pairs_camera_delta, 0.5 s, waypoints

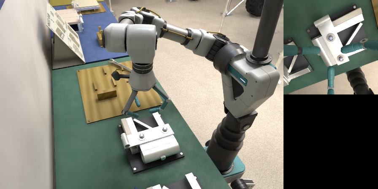R 1 76 714, 0 75 66, 59 -53 61, 46, tips 0 -29 167, 25 14 168, -26 15 168. Base. Camera 730, 0 -75 -66

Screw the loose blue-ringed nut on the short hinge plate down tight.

done
